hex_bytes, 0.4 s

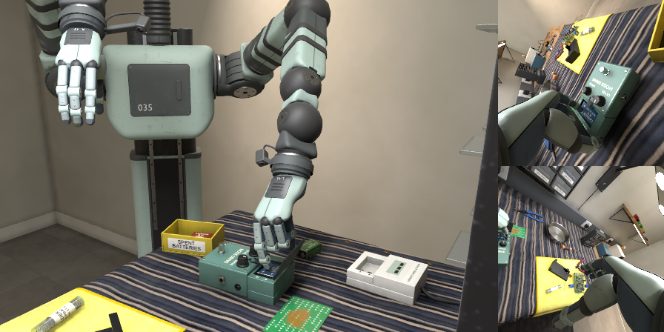R -219 83 588, 0 100 0, 17 0 -99, 81, tips 13 -10 103, 18 89 104, 3 90 105, -11 90 102. L 45 295 579, 18 98 -2, 58 -9 81, 36, tips 13 -6 104, 12 -72 105, 6 -37 59, -8 -33 53. Camera 348, 0 26 96, 100 0 0

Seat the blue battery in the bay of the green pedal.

7FC7F87FC8008008000008008008008008008008008008008008008008227FC8A97D980B80491A7FD7F780D80080080080080A81A800800800
